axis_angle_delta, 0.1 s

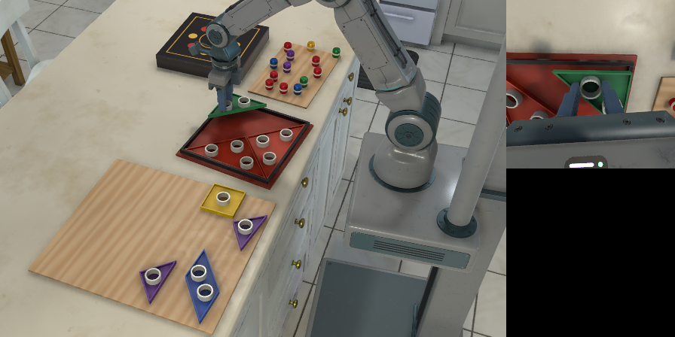R 550 -101 57, 1 1 -100, -12 -99 -1, 33. Base. Camera 142 1175 1096, 18 -70 -69, -97 -25 0

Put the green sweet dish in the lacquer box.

position: 0.1 0.1 -0.6; gripper: 2.3
base: 0.0 0.0 0.0
